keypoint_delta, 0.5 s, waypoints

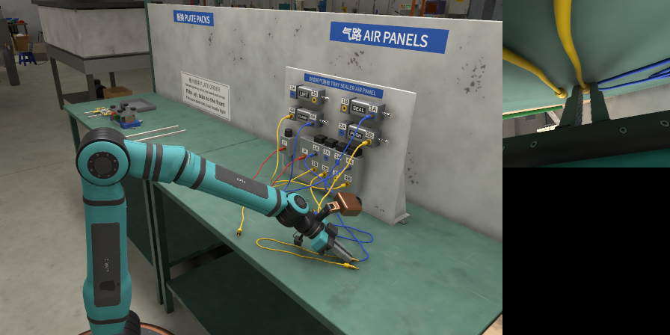R 293 732 970, 77 61 -21, 26 0 96, 12. Base. Camera 1597, 0 41 91, 100 0 0

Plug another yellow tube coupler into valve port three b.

R496494503503499512497499489 B500500500
